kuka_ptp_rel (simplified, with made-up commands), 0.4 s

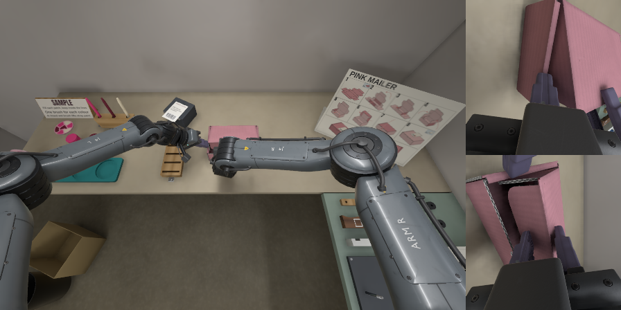R joints 87 4 -115 84 -52 -50 74, 617 27 120, 77 1 -63, 63 1 77, 33. L joints 84 35 -113 75 -26 15 143, 635 121 86, 26 -57 -78, -1 -81 59, 0. Torso joints 616. Base. Head 0 62. Camera 225 0 751, 47 0 -88, 0 -100 0

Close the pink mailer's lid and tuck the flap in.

R: PTP_REL {A1 -1.12, A2 0.18, A3 1.85, A4 -0.63, A5 -2.98, A6 5.44, A7 0.42}
R: GRIP(65.0)
L: PTP_REL {A1 0.02, A2 0.05, A3 -0.01, A4 0.07, A5 -0.01, A6 -0.01, A7 0.00}
